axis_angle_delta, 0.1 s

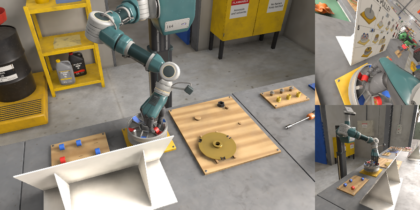R 600 -291 951, 0 0 -100, 47 -89 0, 7, tips 15 32 124, 15 63 125, 7 45 63, -10 43 56, -22 42 50. Base. Camera 1333 -544 1670, -74 27 -62, 36 93 -3

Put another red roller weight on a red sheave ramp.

gripper: 0.9; thumb: 0.0 -0.2 0.0; index: 0.0 0.1 0.0; middle: 0.0 0.0 0.0; ring: 0.0 0.0 0.0; little: 0.0 0.0 0.0
